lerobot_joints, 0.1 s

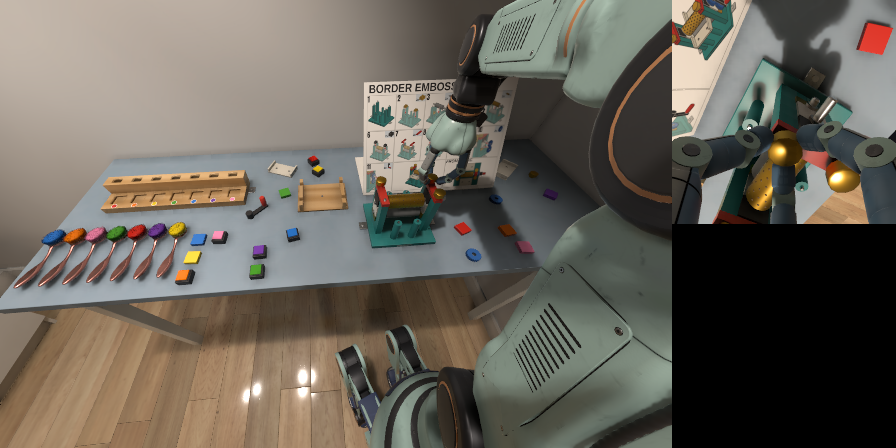R joints 28 -1 98 7 72 165, 388 -172 147, 1 1 -100, -97 25 -1, 19, tips 0 -17 146, 16 10 146, -15 8 146. Torso joints 72. Base. Camera 76 185 507, 57 -20 -80, -34 -94 0
{"j1.pos": 27.7, "j2.pos": -1.3, "j3.pos": 97.9, "j4.pos": 7.5, "j5.pos": 71.6, "j6.pos": 165.2, "grip.pos": 14, "thumb_x.pos": 0.0, "thumb_y.pos": -17.3, "thumb_z.pos": 145.9, "index_x.pos": 16.3, "index_y.pos": 9.6, "index_z.pos": 146.2, "middle_x.pos": -14.8, "middle_y.pos": 8.2, "middle_z.pos": 145.8, "t1.pos": 71.6, "forward.pos": 0.0, "left.pos": 0.0, "turn_left.pos": 0.0}

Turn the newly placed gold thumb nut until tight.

{"j1.pos": 27.7, "j2.pos": -1.2, "j3.pos": 97.8, "j4.pos": 7.6, "j5.pos": 71.5, "j6.pos": 166.0, "grip.pos": 3, "thumb_x.pos": -1.0, "thumb_y.pos": -7.3, "thumb_z.pos": 140.9, "index_x.pos": 5.3, "index_y.pos": 1.6, "index_z.pos": 140.2, "middle_x.pos": -2.8, "middle_y.pos": -0.8, "middle_z.pos": 138.8, "t1.pos": 71.6, "forward.pos": 0.0, "left.pos": 0.2, "turn_left.pos": 0.0}
